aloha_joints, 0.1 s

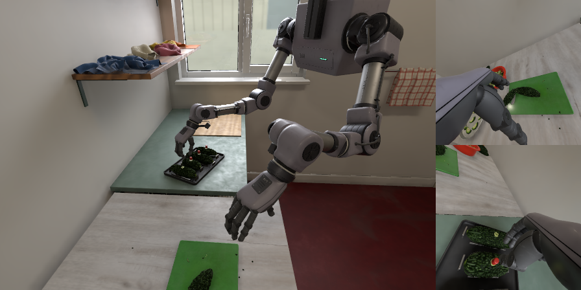R joints 23 -5 69 7 -57 -19, 609 -195 97, 0 0 -100, 95 31 0, 23, tips 15 27 124, 22 65 125, 5 66 126, -11 40 66, -27 38 59. L joints 23 24 88 24 -74 -1, 592 425 239, 0 0 -100, -100 0 0, 96, tips 15 12 123, 26 -105 124, 5 -106 125, -16 -106 122, -40 -102 103. Torso joints 585. Base. Camera 811 782 674, -31 -82 -47, -93 37 -3
[0.400, 0.412, 1.538, 0.416, -1.295, -0.014, 1.00, 0.015, 0.012, 0.123, 0.026, -0.105, 0.124, 0.005, -0.106, 0.125, -0.016, -0.106, 0.122, -0.040, -0.102, 0.103, 0.407, -0.087, 1.196, 0.126, -0.992, -0.339, 0.24, 0.015, 0.027, 0.124, 0.022, 0.065, 0.125, 0.005, 0.066, 0.126, -0.011, 0.040, 0.066, -0.027, 0.038, 0.059, 0.585, 0.000, 0.000, 0.000]

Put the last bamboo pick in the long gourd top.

[0.399, 0.411, 1.539, 0.415, -1.295, -0.013, 1.00, 0.015, 0.012, 0.123, 0.026, -0.105, 0.124, 0.005, -0.106, 0.125, -0.016, -0.106, 0.122, -0.040, -0.102, 0.103, 0.380, -0.067, 1.276, 0.142, -1.044, -0.336, 0.28, 0.015, 0.026, 0.125, 0.022, 0.067, 0.125, 0.005, 0.068, 0.126, -0.012, 0.040, 0.066, -0.027, 0.038, 0.059, 0.585, 0.000, 0.000, 0.000]
